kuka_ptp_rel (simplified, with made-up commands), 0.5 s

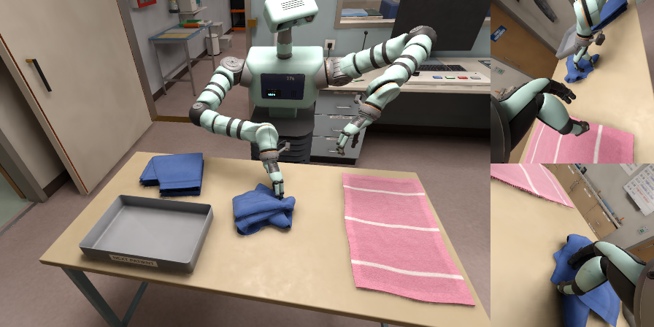R joints 85 32 -69 90 62 -78 84, 604 27 21, 9 3 -100, 94 34 9, 37, tips 13 15 105, 18 64 105, 3 64 105. L joints -33 130 44 111 135 -38 -4, 501 244 155, 1 -1 -100, -71 71 -1, 48, tips 12 -9 104, 18 -70 105, 4 -70 105. Torso joints 156. Base. Camera 1270 76 653, -78 -18 -60, -19 98 -5

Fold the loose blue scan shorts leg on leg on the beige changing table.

R: PTP_REL {A1 -0.27, A2 -0.16, A3 -0.08, A4 -0.32, A5 -0.40, A6 0.37, A7 -0.18}
R: GRIP(37.3)
R: SET_middle({middle_x 0.0, middle_y 1.3, middle_z 0.1})
L: PTP_REL {A1 -0.04, A2 0.04, A3 0.02, A4 -0.05, A5 0.05, A6 0.00, A7 -0.04}
L: GRIP(48.6)
